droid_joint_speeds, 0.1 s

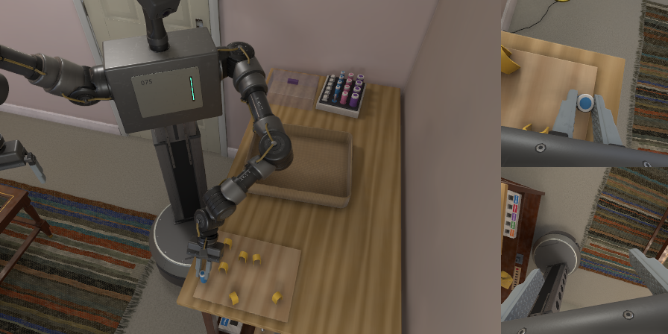R joints -17 139 29 107 -75 44 134, 432 -427 471, 0 0 -100, 0 -100 0, 110. L joints 77 7 -106 80 -45 -28 -58, 608 -22 57, 42 -27 -86, -54 -84 0, 20. Torso joints 856. Base. Camera 1153 -28 1194, -63 19 -75, 29 96 1

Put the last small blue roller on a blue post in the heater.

[0.00, 0.00, 0.00, 0.01, 0.00, 0.00, 0.01, 0.00, 0.05, 0.04, 0.05, 0.09, -0.08, -0.01, 0.10, 0.88, 0.000, 0.000, 0.000, 0.00]
